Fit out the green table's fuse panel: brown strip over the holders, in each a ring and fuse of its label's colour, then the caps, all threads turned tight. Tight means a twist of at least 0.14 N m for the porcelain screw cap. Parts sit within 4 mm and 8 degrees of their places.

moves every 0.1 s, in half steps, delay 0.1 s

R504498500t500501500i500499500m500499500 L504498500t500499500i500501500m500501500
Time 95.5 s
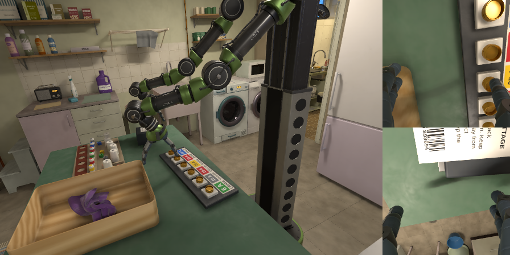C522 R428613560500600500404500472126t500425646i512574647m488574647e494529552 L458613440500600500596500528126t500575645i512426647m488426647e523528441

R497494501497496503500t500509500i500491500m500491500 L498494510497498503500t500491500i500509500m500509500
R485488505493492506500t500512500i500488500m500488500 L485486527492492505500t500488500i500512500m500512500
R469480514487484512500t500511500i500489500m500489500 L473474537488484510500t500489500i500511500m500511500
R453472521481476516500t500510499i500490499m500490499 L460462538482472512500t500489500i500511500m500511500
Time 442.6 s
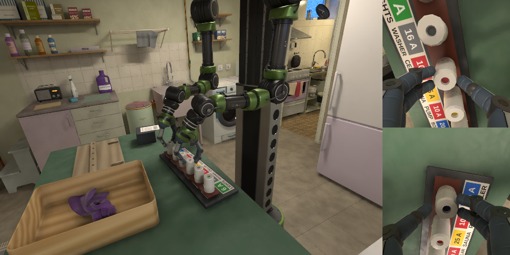C522 R466610471501600500572499569035t500470646i512523646m488523646e524553556 L491610426500600500402500482031t500525646i512476647m488477647e587553465

R501500501501628501500t500515495i500492497m500491497 L503502500500624500500t500489496i500508497m500507497
R500500500501638501500t500517495i500490497m500489497 L500500500501634501500t500487496i500508498m500507498
R500498500501640501500i500489497m500489497 L501500501501638501500t500486496i500509498m500508498
R500498500501642501500 L501498501503640500500t500486495i500510497m500509497
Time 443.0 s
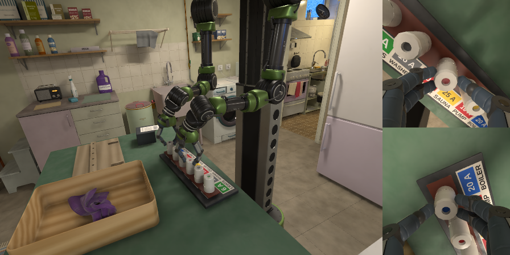C522 R466610471502600500599498511029t500475644i512520646m488521646e521553550 L492611426501600499410501544028t500524645i512478646m488479646e582553462

R501498501501642501500 L501498501503640500500t500485495i500511497m500510497
R500496503503622503500t500508498i500494498m500494498 L500498503503620500500t500492498i500506499m500506499
R500496503503578503500t500501500i500499500m500499500 L499496501503576500500t500499500i500501500m500501500
R500494503501516501500t500499500i500501500m500501500 L499494501503516500500t500502500i500499500m500499500
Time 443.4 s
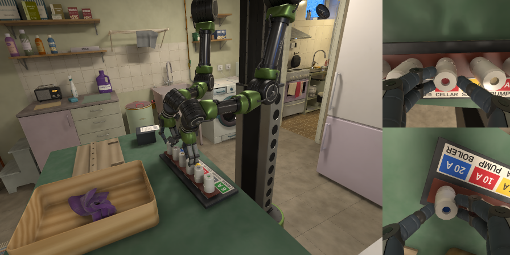C522 R466610471501600499577499436028t500475644i512521646m488521646e516552538 L492611427500600499468501595028t500523645i512477646m488479646e571550455

R501494501500446500500t500497500i500502500m500502500 L500494500500450500500t500503500i500498500m500497500
R501494501499396499500m500502500 L500494500499400499500t500503500i500497500m500497500
R500496503500368500500 L503496503499372499500
R500498503499360501500t500501500i500502500m500502500 L502496504500364500500
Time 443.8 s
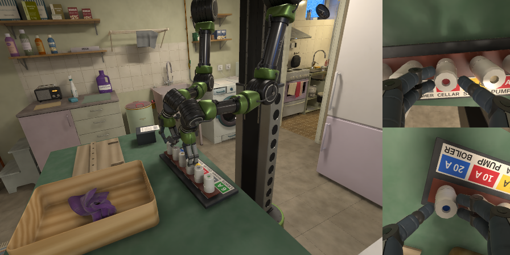C522 R466610470501600500584499446033t500473645i512523646m488523646e517552540 L491610426501600500457500590034t500527645i512475647m488476646e573551456

R501498501499358501500 L503498503499362501500m500498500
R501500501497360500500t500501500i500503500m500502500 L501500501499364501500t500501500i500499500
R500500500497364500500t500499500m500502500 L500502500499368501500i500499500m500498500
R497500500496380502500t500498501i500496501m500496501 L497500500497384503500t500496500i500505500m500505500
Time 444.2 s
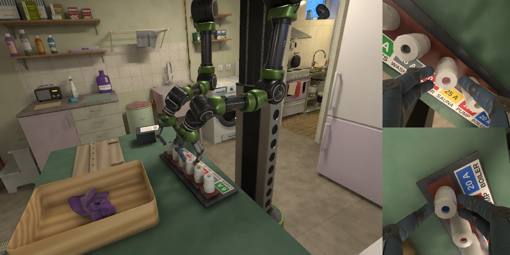C522 R467610471502600501597498525035t500473645i512525646m488525646e522553552 L492610426502600500405502532037t500528645i512474647m488474646e583553462

R499500499496420502500i500496501 L497500503499422504500i500505500m500505500
R499500499497474503500i500496500 L497500503499468504500i500505500
R501502501499538501500t500504499m500499499 L503502503499516501500t500499500i500501500m500501500
R503502503500588500500t500510498i500495498m500495498 L503502503500548500500t500495499i500505499m500505499
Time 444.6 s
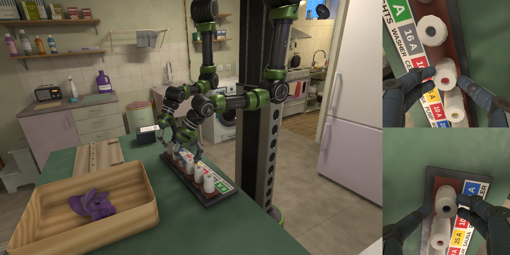C522 R466610471501600500571499570035t500471646i512523647m488523647e524553556 L491610426500600500402500481031t500525645i512476647m488476647e587553465

R501502501500620500500t500515496i500491497m500491497 L503502503500568500500t500489496i500510497m500509497
R500500500501634501500i500491497m500491497 L501500501500576500500t500484495i500513496m500512497
R501498501501640501500t500514496i500491497m500490497 L500500500500578500500t500485495i500513496m500510497
R501498501503642503500i500490497m500489497 L501498499501580501500t500485495i500514496
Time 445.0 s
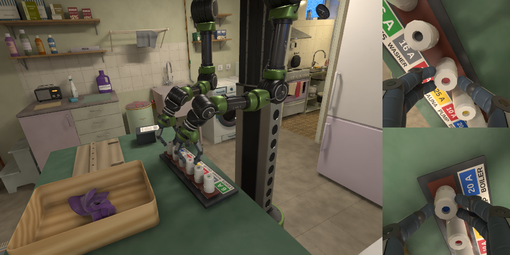C522 R466610471502600500598498519029t500475645i512521646m488521646e522553551 L492611427501600500401501513028t500524644i512477646m488479646e586553464

R500498503501642501500t500514496 L500498500501580501500
R500498503501634501500i500489497 L500498500501576501500
R500498503501596501500m500488497 L500498500500556500500
R500498503503552500500m500488496 L497498497
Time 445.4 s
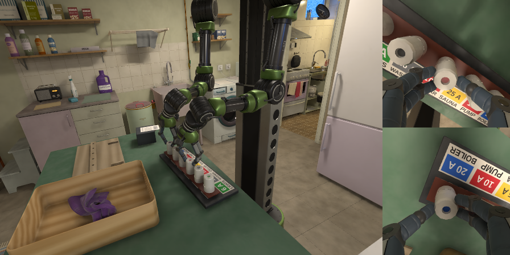C522 R466610471501600499581499442028t500476645i512521646m488521646e516552539 L492611427500600500416500555027t500523644i512476647m488481646e581552461

Rt500514495m500487496 Li500516495m500506498
hold
hold
Rt500510497i500491497m500490497 Lt500490497i500513497m500504499
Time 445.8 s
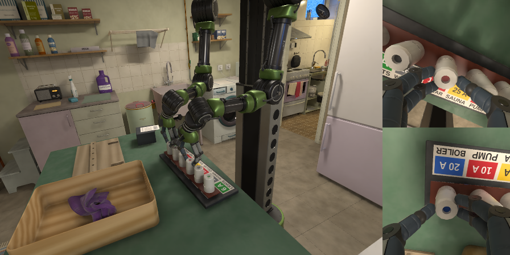C522 R466610471501600500566500425028t500476644i512521646m488522646e514551536 L492611427501600500424501565026t500522644i512476647m488482645e579552460

R499496501500492500500t500503499i500497499m500497499 L494496495499498501500t500497499i500504499m500501500
R500494500500454500500t500499500i500501500m500501500 L494494495499478501500t500501500i500499500m500499500
R500494500500410500500t500498500i500502500m500502500 L496494493499452501500t500502500i500498500m500498500
R500494500499376501500t500497500i500503500m500503500 L497494494499432501500t500503500i500497500m500497500
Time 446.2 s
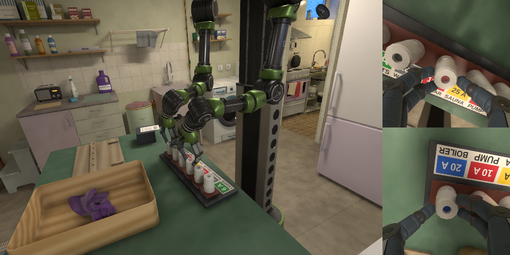C522 R466610471501600500575499434031t500475645i512523646m488523647e515551536 L492611427501600500420501560029t500524644i512474647m488481646e580552460

R501496501499362501500t500498500 L498494496499424501500t500503500m500498500
R501498501497358500500 L499496499499422501500
R501498501497358500500i500503500m500502500 L500496500499422501500m500500499
R501500501496362502500m500502500 L500498503499422501500t500499500
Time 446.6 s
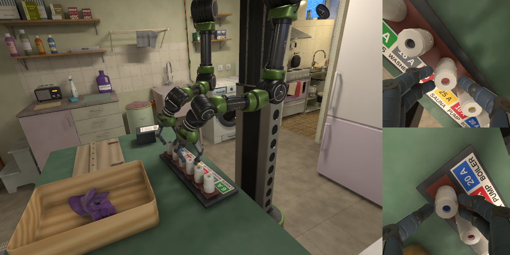C522 R466610471502600501600498507036t500473645i512525646m488526647e520553548 L491610426501600500402501520035t500527644i512472647m488477646e584553463

R500500500496370502500t500501501i500498500m500497500 L500500503499426501500t500500501i500503500m500499500
R499500499496404502500t500499501i500495500m500495500 L499502501499446501500t500497501i500506500m500498501
R497500500497448503500
R499502501499504501500t500501500i500500501m500499500 L501502501500508500500t500496501i500505500
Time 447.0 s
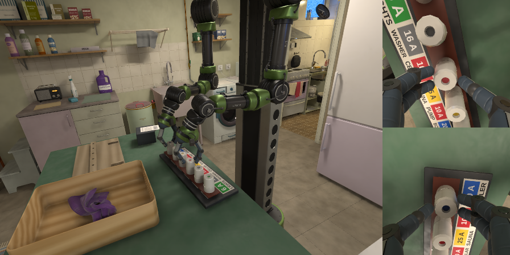C522 R466610470501600501573499569034t500472645i512524646m488524647e524553555 L491610426500600500402500482033t500526645i512475647m488475646e587553465

R503502503499550501500t500506498i500497499m500497499 L504502501500538500500t500497499i500503499m500503500
R503500503500580500500t500512497i500493498m500492498 L504502501500558500500t500492497i500507497m500507498
R501500501501594501500t500515496i500490497m500489497 L501500501500566500500t500494497i500505498m500506498
R500498503501596501500t500511497i500494498m500493498 L503500503501568501500t500493498m500504499
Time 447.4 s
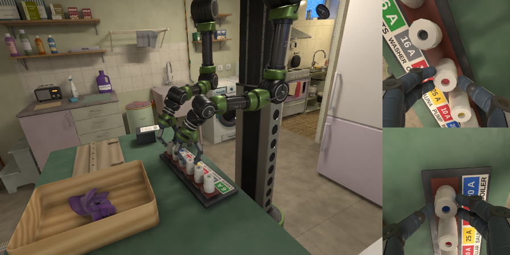C522 R466611471501600500588499547029t500475645i512521646m488521646e524553555 L492611426500600500400500502030t500524645i512477646m488477646e587553465

R501498501501598501500t500512497i500493498m500492498 L502498504501570501500t500492498i500506499m500505499
R500498503501598501500t500513496i500491497m500490497 L500498503501570501500t500490497i500508498m500505499
R500498503500596500500t500515495i500490497m500488496 L500498503500568500500t500489497i500509498m500506499
R500498497499572501500i500492498 L500498500500552500500t500488496i500511497m500507498
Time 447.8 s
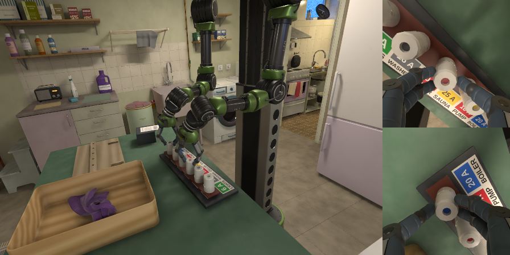C522 R466611471501600501600499493028t500476645i512519645m488523646e521553549 L492611427500600500409500541028t500523645i512477646m488478646e583553462

Ri500493498m500485496 Lt500486495i500513496m500508498
R500498497501516501500 Li500514496
R500498497500506500500 Lt500487496m500506498
hold
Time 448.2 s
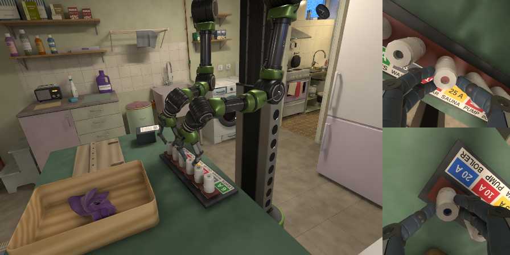C522 R466610472500600500595500469027t500477644i512519645m488524647e519553544 L492611427500600500417500556027t500522644i512476647m488480646e581552461

hold
R500498494500514500500 L498498496500514500500
R500498494500526500500 L498498496500526500500
R500498494500524500500 L498498496500524500500
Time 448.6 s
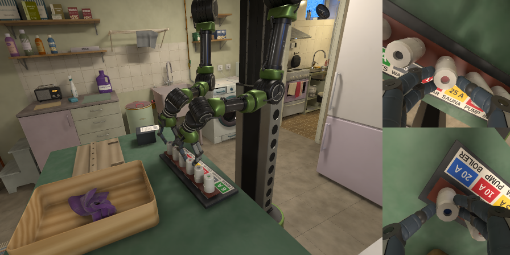C522 R466611472501600501594500465027t500477644i512519645m488524647e518552544 L492611427501600500419500559027t500522644i512476647m488480645e580552460

Rt500512496i500495499m500484495 L497498494499516501500
Lt500488496i500516495m500504499
hold
hold
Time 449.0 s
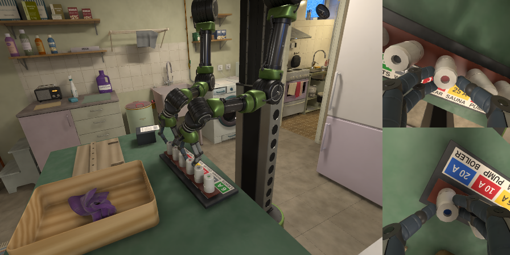C522 R467610472501600501591500458026t500478644i512518646m488524647e518552542 L492611427501600500424500566026t500522644i512475647m488481645e579552460

Rt500509497i500497499m500487496 Lt500491497i500512497m500503499
R498496493t500503499i500499500m500496499 L494496495t500497499i500504499m500501500
R498494493t500499500i500501500m500501500 L494494495t500501500i500499500m500499500
R497490492t500498500i500502500m500502500 L494490495t500502500i500498500m500498500
R497478494t500497500i500503500m500503500 L496478493t500503500i500497500m500496500
R497462497t500500499i500500499m500501500 L498460493t500500499i500501500m500500499
R495438512t500495500i500505499m500505500 L511436488t500504500i500496500m500496500
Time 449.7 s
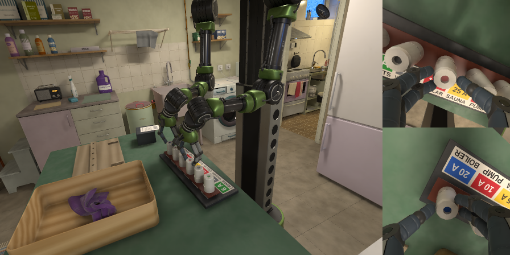C522 R466609471501600501590500457032t500475644i512521646m488526647e517552542 L492610427501600500425500566032t500524644i512473647m488477646e579552459

R491418527t500486501i500516500m500512500 L525416485t500514501i500488500m500485501
R489406539t500482502i500521501m500516500 L535406480t500518502i500485500m500480501
R487406543t500486501i500517501 L537406477t500515501
R489424536500500500500 L532424481
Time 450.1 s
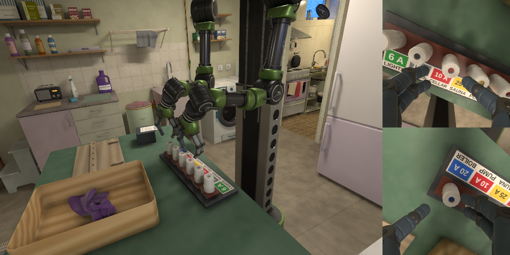C522 R464597474501600500590500457053t500464645i512533646m488536647e518552543 L494597424500600500425500566053t500535645i512464647m488467647e580552459

R492444526t500497500 L523444484t500504500m500496500
R495468514i500502500 L514468491
hold
hold
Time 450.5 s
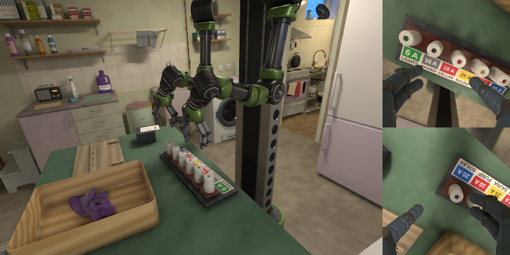C522 R463586479501600500590499457069t500456645i512542647m488543647e518553545 L499587421500600500425500566068t500544646i512458647m488458646e580552459

L501498501
hold
hold
hold
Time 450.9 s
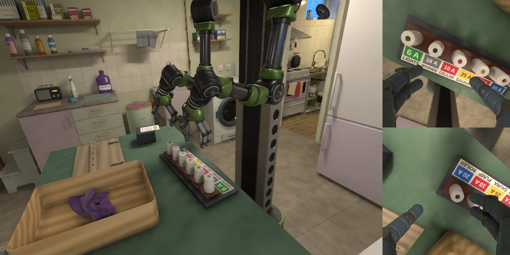C522 R463586479501600500590500457069t500456646i512543647m488543647e518553545 L499586421500600500425500566069t500544646i512458647m488458647e580552459

hold
hold
hold
hold
